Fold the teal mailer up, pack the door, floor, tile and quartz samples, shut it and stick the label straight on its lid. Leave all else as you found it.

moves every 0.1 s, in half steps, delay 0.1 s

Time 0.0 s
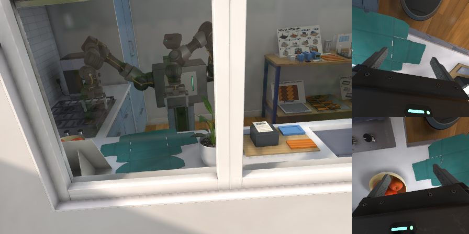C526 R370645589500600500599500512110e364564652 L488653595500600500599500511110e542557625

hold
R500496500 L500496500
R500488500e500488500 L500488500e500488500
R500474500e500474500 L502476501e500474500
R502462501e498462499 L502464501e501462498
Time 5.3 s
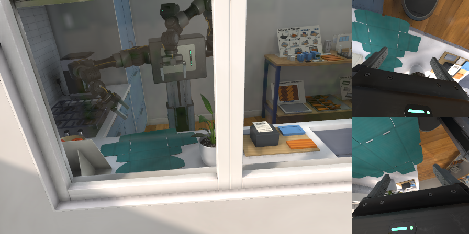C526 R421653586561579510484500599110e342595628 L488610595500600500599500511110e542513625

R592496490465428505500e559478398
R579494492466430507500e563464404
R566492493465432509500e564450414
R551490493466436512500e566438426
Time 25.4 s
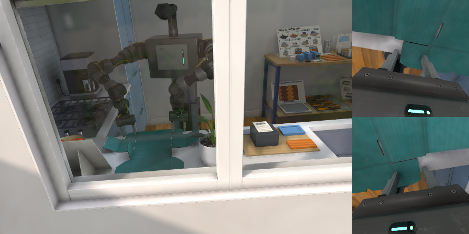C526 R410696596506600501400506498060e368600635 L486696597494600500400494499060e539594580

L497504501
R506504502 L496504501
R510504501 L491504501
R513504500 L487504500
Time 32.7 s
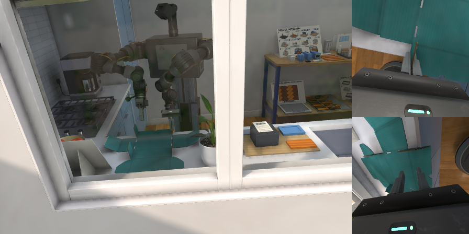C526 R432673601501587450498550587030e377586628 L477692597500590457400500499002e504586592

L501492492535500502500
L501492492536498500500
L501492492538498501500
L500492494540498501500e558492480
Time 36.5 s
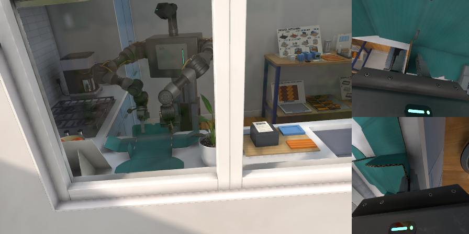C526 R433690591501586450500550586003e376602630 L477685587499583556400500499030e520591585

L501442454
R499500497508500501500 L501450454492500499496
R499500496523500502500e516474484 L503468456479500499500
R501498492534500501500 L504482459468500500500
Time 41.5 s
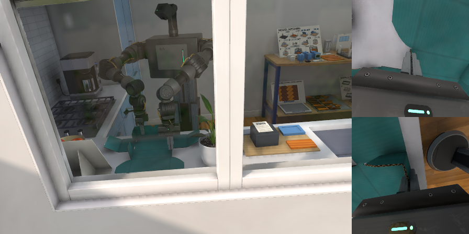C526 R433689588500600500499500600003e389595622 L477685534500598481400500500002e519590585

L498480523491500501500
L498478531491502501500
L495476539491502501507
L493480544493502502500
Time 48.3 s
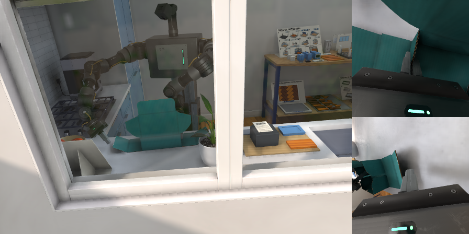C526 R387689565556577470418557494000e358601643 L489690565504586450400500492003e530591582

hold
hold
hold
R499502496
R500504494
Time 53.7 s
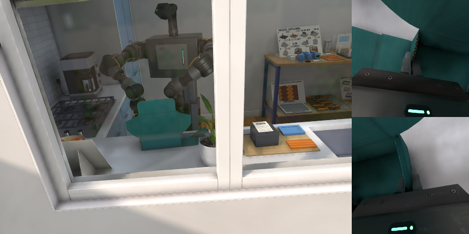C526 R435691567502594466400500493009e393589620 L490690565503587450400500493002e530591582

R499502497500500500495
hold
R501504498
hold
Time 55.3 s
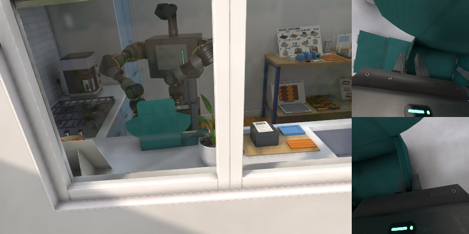C526 R434691566503594466400500493008e393589620 L494671569497589455400494494025e547574581

L606490531518502540500
L610504524510502539500
L609514517504502537500
L606522512498500535500e718574623
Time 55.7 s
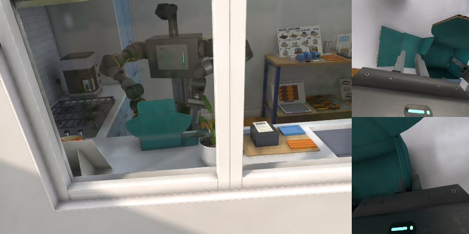C526 R435691566502594466400500493008e393589620 L515670574472589464405468494025e595583590

L601532508497500533500e683568638
L578554506498500529500e626564618
R498502499 L554574502498500525500e573556583
L532578500497500516500e537548547
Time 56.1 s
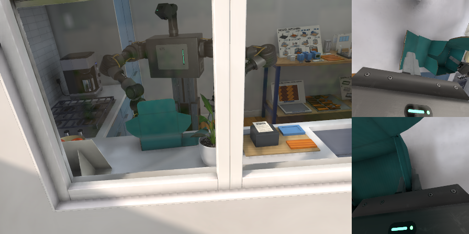C526 R435691567502594466400500493008e393589620 L533678575454581463414449494000e622596612

L517566500496500511500e514536522
L506538500e504520508
Le501512504
L501502498
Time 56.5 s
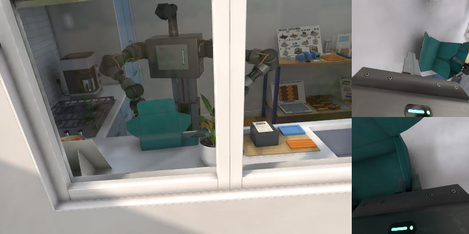C526 R435691566502594466400500493008e393589620 L536689575448577462418443495000e624601615

hold
L498502499
L496512501502498501500
L489522500
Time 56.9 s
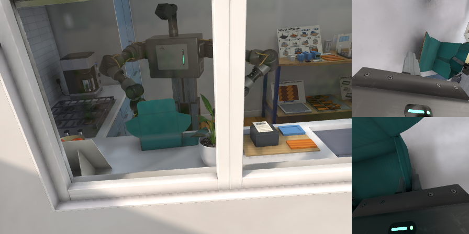C526 R435691566502594466400500493008e393589620 L536689575448577462418443495000e624602615

L477516498
L463502496
L455486495500500506500
L455476497500500513500
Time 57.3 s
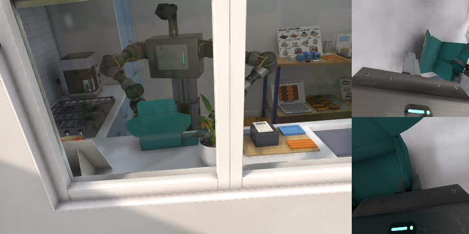C526 R435691566502594466400500493008e393589620 L531692575448577462419442494000e620604611

L458472498498500516500
L456474497499500521500
L455494497498500523500
L456512497497500520520e481526487
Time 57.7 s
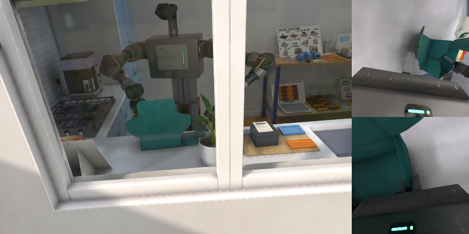C526 R434691566502594466400500494008e393589620 L521687574438568461428431494000e619606610

L463506498498500512500e480518485
L472494495499500504540
L478478497499500502540
L475474498499500502540
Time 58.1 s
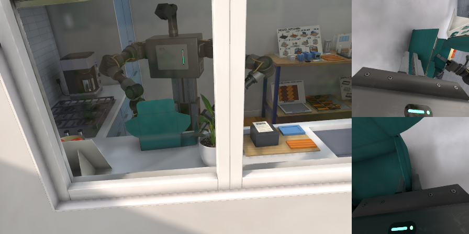C526 R434691566502594466400500494008e393589620 L516686574434564461432427495023e616608608

L467476497500500500534
L459480496500500500530
L449482495
L443486495
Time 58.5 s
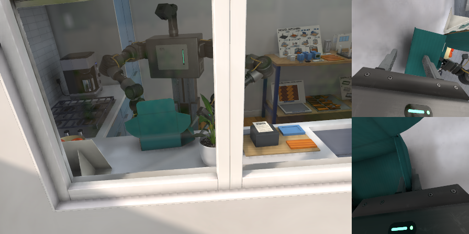C526 R434691566503594466400501494008e393589620 L509682574434564461432426495075e611608603

L436490495501500498497
L432494493501500498485e441502456
L431494493499500496500e432496453
L430498495501502492490e424488450
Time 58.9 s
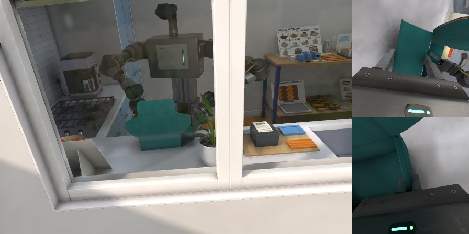C526 R434691566502594466400500494008e393589620 L496680573434564461432427495061e599608595

L450502497503502480500e418472450
L469508498504500470496e412460450
L482510498502500465500e405448452
L486512497502500463497
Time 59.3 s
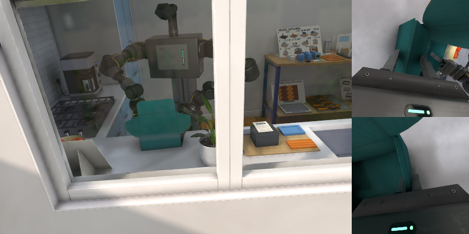C526 R434691566502594466400500493008e393589620 L487680572445575463421439494054e581601585

L491514497502500463500
L495514496502500463500
L499514497503500461500
L501514496503498461500
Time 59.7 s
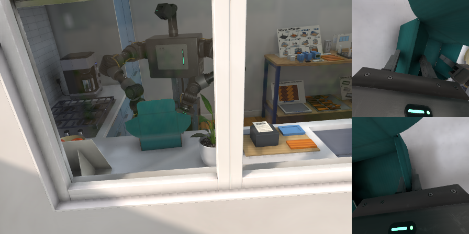C526 R434691566502594466400500493008e393589620 L485682572465586464408461494051e560592580

L502516494502498463500
L505520491502500463495
L505524491504500465500
L503526491502500469493
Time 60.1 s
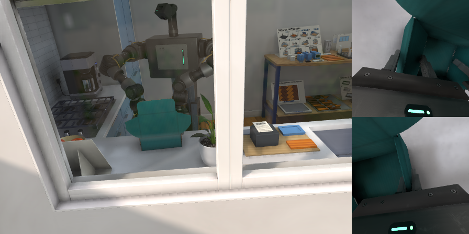C526 R434691566502594466400500494008e393589620 L485686571488593465401485493046e541589580

L503528492502500477500
L506528496501500485496
L507520498
L508510501501500498488
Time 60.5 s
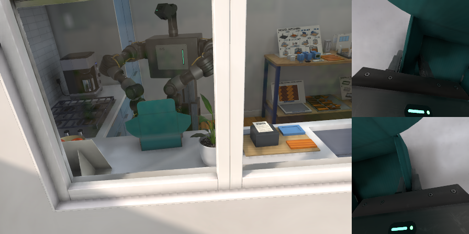C526 R434691566502594466400500494008e394589620 L486691570502594466400499493041e533591581

L511504500501500498500
L511504500498500499490e503496499
L515502501498500499490
L510502501498500499490
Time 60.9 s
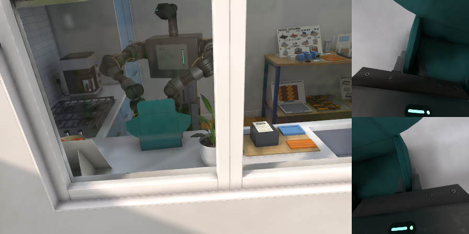C526 R434691566502594466400500494008e393589620 L488691570502594467400500493022e534591581

L511500500500500500490
L509498499500500500492
L507498498498500499493
L503498499498500499495
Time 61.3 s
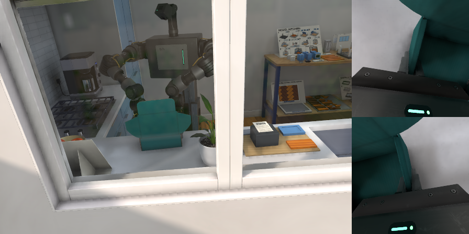C526 R435691566502594466400500493008e393589620 L489691570502594467400500493009e535590581

L501500498
L501502498
hold
L500502500
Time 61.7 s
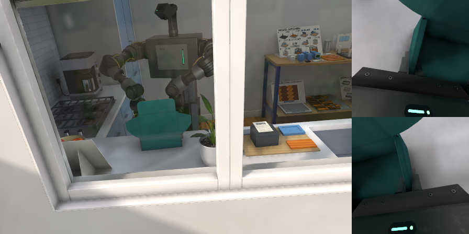C526 R435691566502594466400500493008e393589620 L490692570502594467400500493008e535591581

hold
hold
R497494497501502498500 L498492495
R493484495501504498500 L493484489498504499500
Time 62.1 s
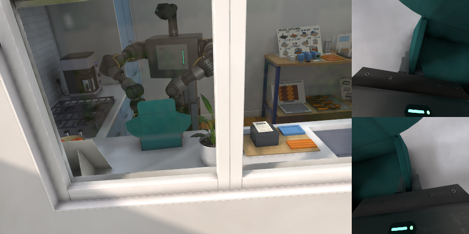C526 R435691566502594466400500493008e393589620 L490692570502594467400500493008e535590581

R485478495500508500500 L485478478499508502500
R479480495500514500500 L478480471499514502500
R472486495500518500500 L471488460499518502500
R468494493500520500500 L465496454499520502500
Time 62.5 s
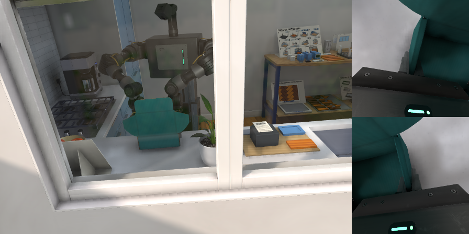C526 R431688565500594466400500501008e391587621 L486688565500594467400501501008e535588581

R465500492500522500500e495496502 L460500450499522502500
R465500492501524498500 L458500449499522502500
R464498494500524500500 L456498449499522502500
R468500495500522500500 L459500454499522502500
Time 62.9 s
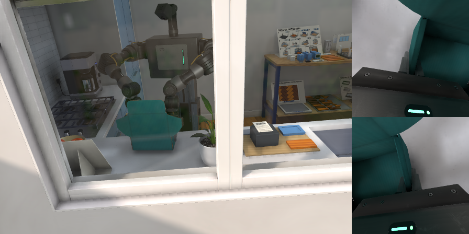C526 R424687564494594466401500517008e390587621 L478688554495594467401500517008e532588581

R474508495500520500500 L465506460499518502500
R479514495500516500500 L471514467499516502500e475508506
R484520497500512500500 L479520476499510502500e477516505
R490522499500508500516 L486522485499506502516e486518504
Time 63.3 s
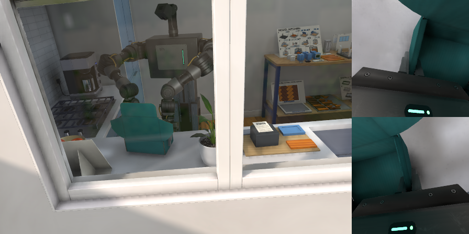C526 R418689563490594467404500529008e390589621 L471690546490594468405500530008e526590583

R497516501 L494516494
hold
L500504500499500502500
R498502499
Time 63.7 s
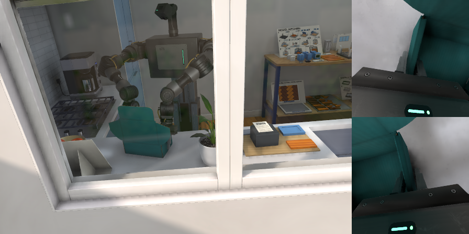C526 R418692563489594468405500532024e391591621 L470692545489594468405500532024e526592583

hold
R496500499501500503500 L503502499499500497500
R491498501502500511500 L507500498496500488500
R487494502505500521500e534500487 L512498496493500478500e466504512
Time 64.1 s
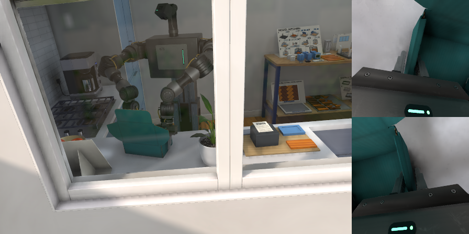C526 R418692563488594469405499532025e392591621 L470692545490594468405501532024e524592583

R486494504507500524500e538506488 L515496495491498478500e464508511
R488496504508500520500e533510490 L514496496492498480500e471506511
R492498504504500512500 L511498498494500487500e483506507
R492500504
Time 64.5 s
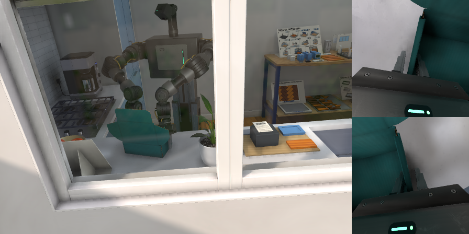C526 R416691563475593473406484531025e398592618 L471691545503593463407516532025e518593585

R492504504 L508502496
R493508502 L508506496499498497500
R493512502 L508512496
R493516502 L508518496
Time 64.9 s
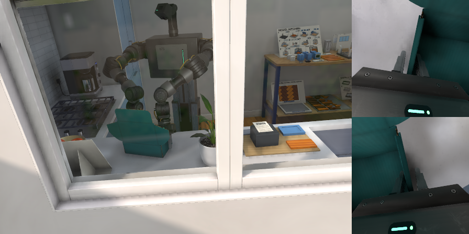C526 R416691563475593472406484531025e398592618 L471692545504593463407516532025e518594585

R493524502 L508526496
R493532502 L508534496
R493538502 L508540496
R494544500 L508546496
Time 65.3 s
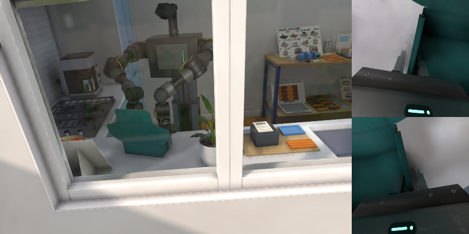C526 R416692563476593473406485531025e399594618 L471692545503593464407516532025e517595586

R492542499
R492540499497500508510 L506544494494500498510
hold
hold
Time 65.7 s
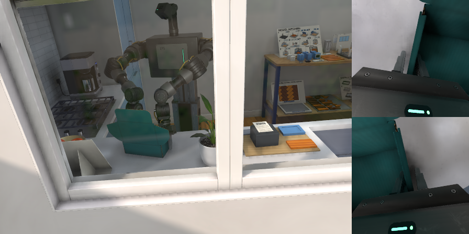C526 R416693564476594476406484531035e400595618 L472693545504594467407515532034e516596586

hold
hold
hold
R494536492490500505500 L504536489
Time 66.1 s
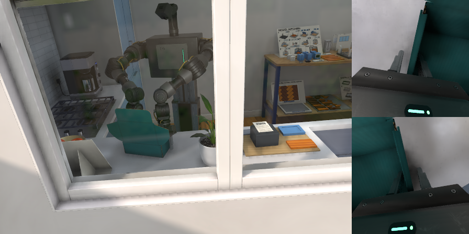C526 R416693564476594477406483531035e401595618 L472693546505595468407516532035e516597586

R494526492489500502500 L502526488
R497512490487500500500 L500514489487500506500
R500498489486500493500 L495500490491500514500
R504484489483498488500 L492488493495502521500
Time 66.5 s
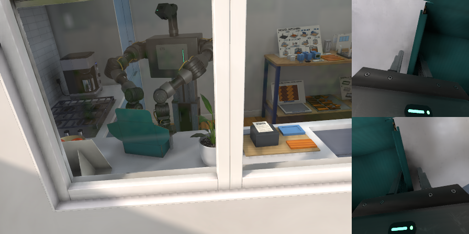C526 R416693564478594476406486532035e397594619 L472693545504595468406514531035e518595585

R503484491486498491500 L494486494
R503490497 L497492497495500509500
hold
R500498500498500499500
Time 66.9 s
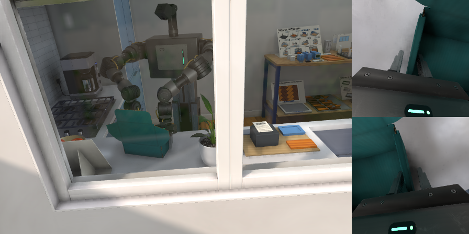C526 R417690563483594470405493532035e393592620 L471691545495594466405507532035e524594583

L500500500
hold
hold
hold
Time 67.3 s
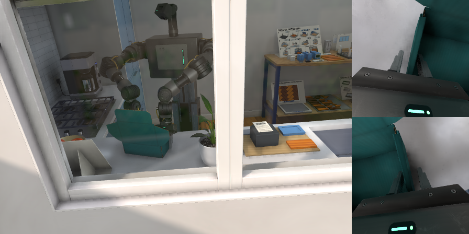C526 R417690563483594470405493532035e392592620 L471691545495594466405507532035e524594583

R501502504
R500502506
hold
hold
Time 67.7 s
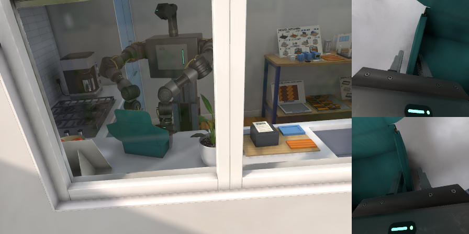C526 R417691563483594470405493532035e392592621 L471691545495594466405507532035e524594583

hold
R500500500500500500489 L502500501500500500489
hold
hold
hold
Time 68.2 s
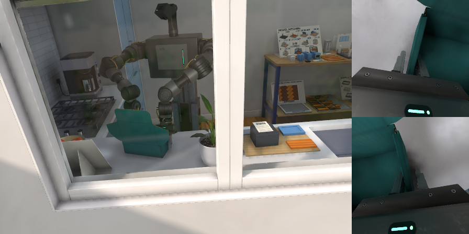C526 R417691563483594470405494532024e392592621 L471691545495594466405506532024e524594583

R499500502501500503500 L502500501499500497500
R497502503502500507500 L503502499498500495500
R495502502503500510500 L507502498497500490500
R490500503505500515500 L510500497495500485500
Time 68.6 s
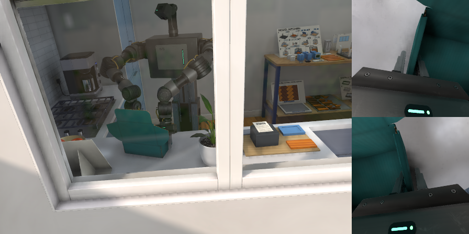C526 R416691564480594471406490531025e394592620 L471691545498594465406510532024e522594584

R490498503505500515500 L510498497495500485500
R492500504 L507500498497500490500
L507502498
R493506502 L507506498
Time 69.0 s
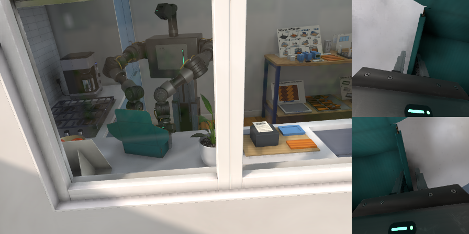C526 R416691564475593473406484531025e398592619 L471691544503593463407516532025e518594585

R493510502 L507510498
R493514502 L507516498
R493520502 L509522499
R493528502 L510530497
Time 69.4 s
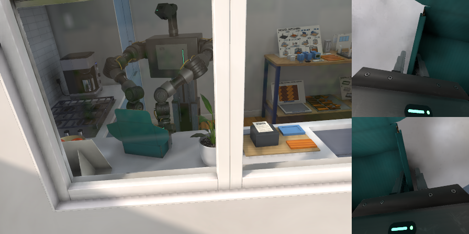C526 R416692564475593473406484531025e398593619 L471692545503593463406516532025e518595585

R493536502 L508538496
R491544501 L508548496
R491548501 L508552496
hold
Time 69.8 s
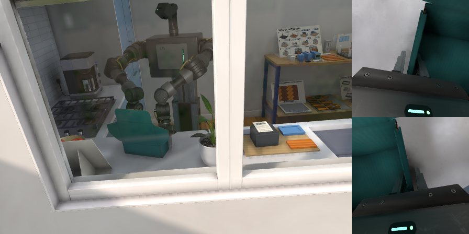C526 R416693564477594475406485531025e399595618 L471693545503594466406515532025e517596586

R490544499495500507500
hold
hold
hold
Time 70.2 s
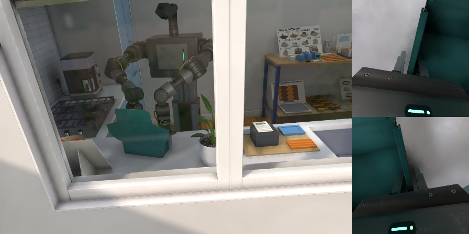C526 R416693565477594476406485531025e399595618 L472693545504594467406515532025e516597586

hold
hold
hold
hold
